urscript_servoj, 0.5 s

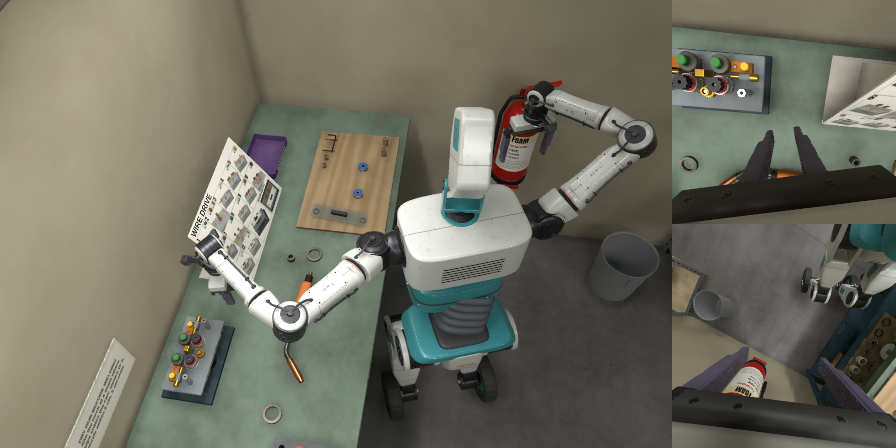R joints -16 128 24 112 -55 81 -148, 381 -336 219, 0 0 -100, 0 100 0, 128. L joints 79 129 -74 94 97 -97 -131, 110 678 147, 0 1 -100, 99 -12 0, 37. Torso joints 306. Base. Camera -730 395 1600, 58 -4 -82, -18 -98 -7
servoj([-0.2755, 2.2273, 0.4255, 1.9525, -0.9564, 1.4140, -2.5760]) # right
rq_move(0) # right
servoj([1.3874, 2.2514, -1.2999, 1.6416, 1.6861, -1.6878, -2.2810]) # left
rq_move(182) # left
set_torso([0.306])
set_base([0.000, 0.000, 0.0000])

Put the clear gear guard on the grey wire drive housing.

servoj([-0.2732, 2.2275, 0.4272, 1.9495, -0.9534, 1.4181, -2.5780]) # right
servoj([1.3752, 2.1286, -1.2739, 2.0032, 1.7225, -1.6412, -1.8996]) # left
set_torso([0.304])
set_base([0.000, 0.000, 0.0002])
